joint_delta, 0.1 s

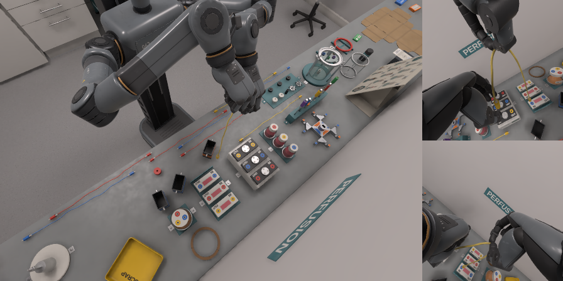R joints 97 54 -49 101 76 -103 65, 580 -79 1319, 1 0 -100, 100 -3 1, 0, tips 18 37 108, 24 51 109, 6 44 65, -13 42 58. L joints 89 51 -54 111 75 -91 75, 558 -8 1220, -7 -13 -99, -99 9 6, 32, tips 17 -22 123, 26 -71 125, 6 -71 124, -13 -40 67. Torso joints 663. Base. Camera 730 -364 1780, -24 32 -92, 71 70 6

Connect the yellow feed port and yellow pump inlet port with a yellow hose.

Rt500504498i500496498m500500500r500500500 L500500500500500501500497t500497500i500503500m500502500r500500500 B500500500
